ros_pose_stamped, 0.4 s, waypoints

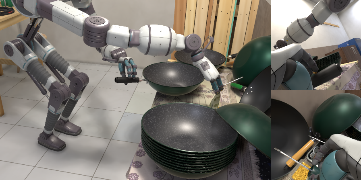R 1093 -77 712, 29 45 -85, 58 -78 -22, 25, tips 22 33 153, 30 79 155, 6 79 155. L 619 -94 663, 47 -62 -62, -58 31 -75, 53, tips 21 -21 153, 30 -94 155, 6 -95 154. Base. Camera 1251 -1411 1347, -36 81 -46, 91 42 2
right_pose: {position: {x: 1.0925, y: -0.0766, z: 0.7117}, orientation: {x: -0.920, y: -0.275, z: -0.211, w: 0.181}}
right_gripper: {position: 0.0252}
right_thumb: {thumb_x: 0.0217, thumb_y: 0.0334, thumb_z: 0.1532}
right_index: {index_x: 0.0305, index_y: 0.0790, index_z: 0.1548}
right_middle: {middle_x: 0.0062, middle_y: 0.0788, middle_z: 0.1547}
left_pose: {position: {x: 0.6194, y: -0.0937, z: 0.6633}, orientation: {x: -0.401, y: 0.806, z: -0.428, w: 0.081}}
left_gripper: {position: 0.0527}
left_thumb: {thumb_x: 0.0214, thumb_y: -0.0213, thumb_z: 0.1531}
left_index: {index_x: 0.0295, index_y: -0.0940, index_z: 0.1547}
left_middle: {middle_x: 0.0062, middle_y: -0.0949, middle_z: 0.1543}
base: {forward: 0.0000, left: 0.0000, turn_left: 0.000}

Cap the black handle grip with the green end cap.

right_pose: {position: {x: 1.0299, y: -0.0693, z: 0.6282}, orientation: {x: -0.911, y: -0.366, z: -0.104, w: 0.161}}
right_gripper: {position: 0.0102}
right_thumb: {thumb_x: 0.0236, thumb_y: 0.0558, thumb_z: 0.1465}
right_index: {index_x: 0.0299, index_y: 0.0646, index_z: 0.1501}
right_middle: {middle_x: 0.0065, middle_y: 0.0708, middle_z: 0.1517}
left_pose: {position: {x: 0.6193, y: -0.0938, z: 0.6633}, orientation: {x: -0.401, y: 0.806, z: -0.428, w: 0.081}}
left_gripper: {position: 0.0528}
left_thumb: {thumb_x: 0.0215, thumb_y: -0.0212, thumb_z: 0.1531}
left_index: {index_x: 0.0295, index_y: -0.0939, index_z: 0.1547}
left_middle: {middle_x: 0.0061, middle_y: -0.0950, middle_z: 0.1544}
base: {forward: 0.0000, left: -0.0001, turn_left: 0.000}
